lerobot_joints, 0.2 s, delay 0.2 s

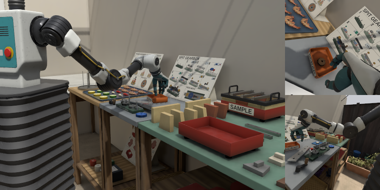R joints 39 20 69 15 -71 2, 624 -407 64, 0 0 -100, 99 -16 0, 46, tips 15 16 124, 24 77 125, 7 78 126, -10 41 63, -21 39 56. Torso joints 377. Base. Camera -911 -945 386, 90 38 -20, 38 -92 -1
{"j1.pos": 39.1, "j2.pos": 19.9, "j3.pos": 69.4, "j4.pos": 14.9, "j5.pos": -71.0, "j6.pos": 2.0, "grip.pos": 48, "thumb_x.pos": 14.8, "thumb_y.pos": 16.0, "thumb_z.pos": 124.4, "index_x.pos": 23.6, "index_y.pos": 77.1, "index_z.pos": 125.4, "middle_x.pos": 6.9, "middle_y.pos": 77.9, "middle_z.pos": 125.8, "ring_x.pos": -9.8, "ring_y.pos": 40.9, "ring_z.pos": 62.6, "little_x.pos": -21.4, "little_y.pos": 39.5, "little_z.pos": 56.3, "t1.pos": 377.1, "forward.pos": 0.0, "left.pos": 0.0, "turn_left.pos": 0.0}

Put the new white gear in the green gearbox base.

{"j1.pos": 28.1, "j2.pos": 21.7, "j3.pos": 82.7, "j4.pos": -7.3, "j5.pos": -85.0, "j6.pos": 46.2, "grip.pos": 49, "thumb_x.pos": 15.2, "thumb_y.pos": 16.0, "thumb_z.pos": 124.4, "index_x.pos": 23.5, "index_y.pos": 77.0, "index_z.pos": 125.3, "middle_x.pos": 7.1, "middle_y.pos": 78.6, "middle_z.pos": 125.7, "ring_x.pos": -9.8, "ring_y.pos": 40.9, "ring_z.pos": 64.6, "little_x.pos": -21.4, "little_y.pos": 39.5, "little_z.pos": 58.3, "t1.pos": 377.1, "forward.pos": 0.0, "left.pos": 0.1, "turn_left.pos": 0.0}
